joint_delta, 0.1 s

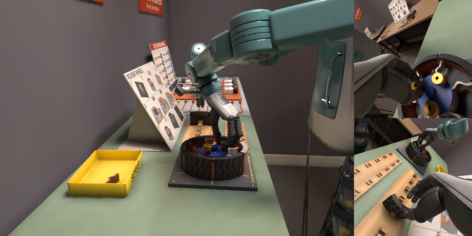R joints 51 46 -33 64 92 -92 -86, 494 -357 93, 0 0 -100, 1 100 0, 24, tips 15 27 125, 24 66 125, 7 66 125. L joints 86 -1 -108 65 106 -103 -153, 403 51 77, -1 -1 -100, 78 -63 0, 17, tips 15 -31 123, 24 -63 125, 7 -63 125. Torso joints 340. Base. Camera 421 888 387, 13 -95 -27, -99 -13 -2

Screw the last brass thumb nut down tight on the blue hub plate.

R500500500500500500499499t500500500i500500500m500500500 L500501501504499504508485t499491498i499505499m500505498 B500500500
